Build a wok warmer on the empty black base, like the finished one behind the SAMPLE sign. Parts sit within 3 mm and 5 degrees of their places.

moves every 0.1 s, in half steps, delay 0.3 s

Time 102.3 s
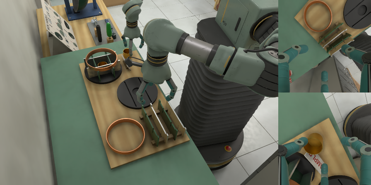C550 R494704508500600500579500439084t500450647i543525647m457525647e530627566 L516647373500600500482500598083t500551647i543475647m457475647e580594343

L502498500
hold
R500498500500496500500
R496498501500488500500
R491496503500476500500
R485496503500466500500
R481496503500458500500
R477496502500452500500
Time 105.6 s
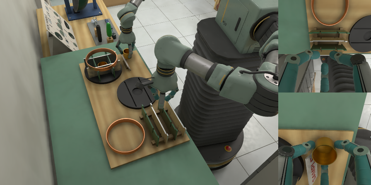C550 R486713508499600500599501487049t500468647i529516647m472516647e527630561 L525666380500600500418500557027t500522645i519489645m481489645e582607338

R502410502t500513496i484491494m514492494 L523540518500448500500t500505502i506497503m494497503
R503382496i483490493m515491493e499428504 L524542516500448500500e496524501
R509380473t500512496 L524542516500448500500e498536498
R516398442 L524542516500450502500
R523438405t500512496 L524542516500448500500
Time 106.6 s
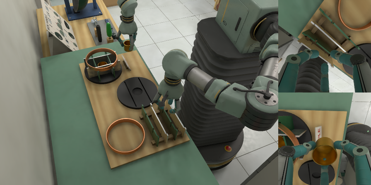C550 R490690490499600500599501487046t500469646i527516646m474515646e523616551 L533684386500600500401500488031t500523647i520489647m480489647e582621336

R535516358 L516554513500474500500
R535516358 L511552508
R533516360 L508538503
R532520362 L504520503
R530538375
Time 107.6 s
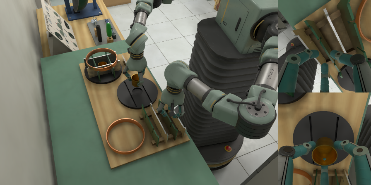C550 R501703437500600501599500487046t500469646i527516646m474515646e520627503 L536697388501600500407501464031t500523647i520489647m480489647e583630337

R502504502
hold
hold
hold
hold
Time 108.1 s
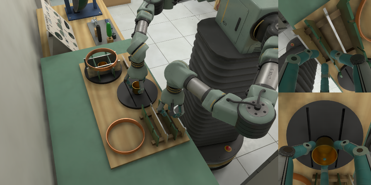C550 R501708435499600500599501487046t500469646i527516646m474515646e521631501 L536697389501600500407501464031t500523647i520489647m480489647e583630337

hold
R501498504
L501496504
hold
hold
Ri485490494m515493495
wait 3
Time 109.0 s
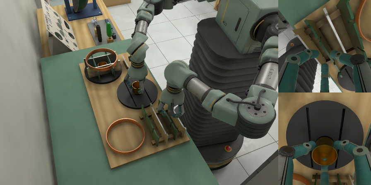C550 R501708435499600500599501487046t500469646i528516646m474515646e521631501 L536697389501600500407501464031t500523647i520489647m480489647e582630337

R504500503502500500500
R504504503
R504508503502500502500
R502510502
R502512502
R502512502i484490494m514491495
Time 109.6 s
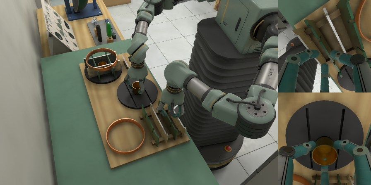C550 R501709436499600501599501487046t500469646i528515646m474515646e521631501 L536697389501600500407501464031t500523647i520489647m480489647e582630337

R504512503
R504508503
hold
hold
R502498502
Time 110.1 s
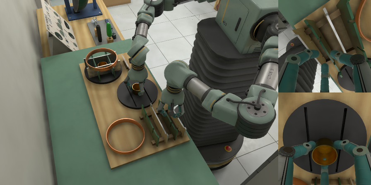C550 R501712436499600501599502487046t500469646i528515646m474515646e521633500 L536697389501600500407501464031t500523647i520489647m480489647e582630337

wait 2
Rt500508498i490494497m509495497 L498512502500500502500t500495500i495503500m505502500
R502496502t500501500i498499500m502499500 L496524501
R502494502t500499500i501501500m499501500 L494534501t500495500i495503500m505503500
R502490502t500498500i502501500m498501500 L496534499t500495500i495503500m505503500
R502472502t500497500i503502500m497502500 L496526499t500495500i495503500m505503500
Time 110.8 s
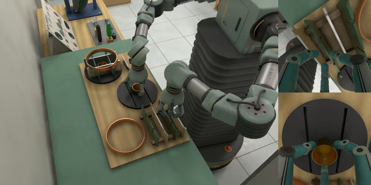C550 R501712436499600501599502487047t500468647i528516647m473515647e522633500 L536698389500600500407500464024t500520647i518490647m482490647e582631337

R501446504t500494500i505503500m494503500 L498516502t500495500i495503500m505503500
R503412509t500491500i507504500m492505500 Lt500495500i494503500m505503500
R503388519t500493500m493504500 Lt500495500i494503499m505503499
R506388548 L502498502t500499500i496502500m506503500
R508404583500500498500 Lt500501499i500501499m506504499
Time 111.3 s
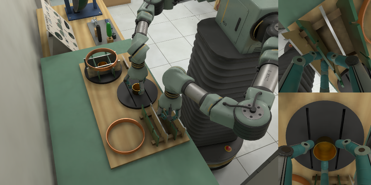C550 R501706436498600501599502487060t500462647i533519647m468519647e521629501 L534704388500600500407500464010t500513647i511494647m489494647e582634338

R509430613i500501500
R507450631 Lt500488495i488508493m510507493
R510462640 Lt500479490i477513484m520513483
R512468642498500498500 L502492502t500473484i470517475m527517474
R512468642 L502474502t500475485i472517476m527517475
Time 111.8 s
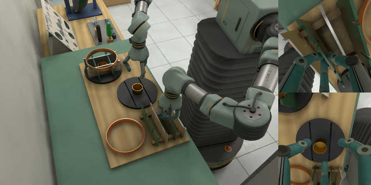C550 R502688451499600501599502487068t500458647i536521647m464521647e518616519 L534704388500600500407500464004t500513647i508495646m494496647e582634338

R512468642 L499450508
R510468642500500498500 L486436536
R510470638 L469436570502502500500t500476485m526517476
R508476617 L453452603504502501500
R507482589500500498500 L442468622
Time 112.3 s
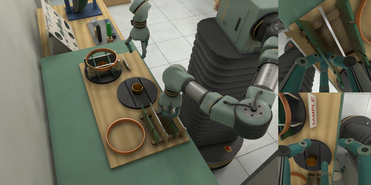C550 R504682480499600500599501487068t500458647i536521647m464521647e522611547 L534699389500600500407500464000t500511646i505496646m495496646e581631338

R505488552 L439480629504500503500
R504492525 L438486631
L438488631504500503500
L440488632504500503500
L441498628506500503500
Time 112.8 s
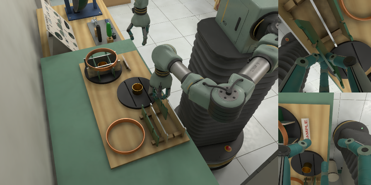C550 R505678497500600500599500487068t500458647i536521647m464521647e528609562 L523692413499600502407500464000t500511646i505496646m495496646e563630353

L447510619
L463528585
L480540547
L493532515
L500518502
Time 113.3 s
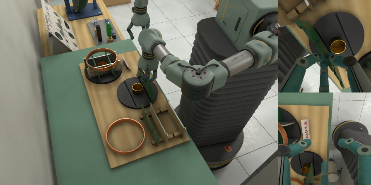C550 R505678497500600500599500487068t500458647i536521647m464521647e529609562 L511693437498600504406500465000t500511646i505496646m495496646e548632374

hold
hold
hold
hold
hold
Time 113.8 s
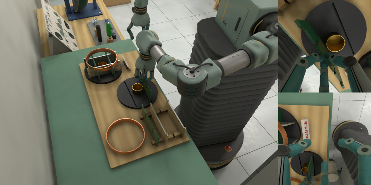C550 R505678497500600500599500487068t500458647i536521647m464521647e529609562 L510698439498600505407500464000t500511646i505496646m495496646e547636376

R502498498
R503498494 L505496495
hold
hold
L502496498
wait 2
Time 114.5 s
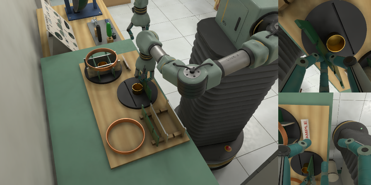C550 R505678496500600500599500487068t500458647i536521647m464521647e528609562 L510698439498600505407500464000t500511646i505496646m495496646e548636376

L504498501
L506502501497498504500
L508506503497498506500
L508508503
L506506501
L508504501
L510502500
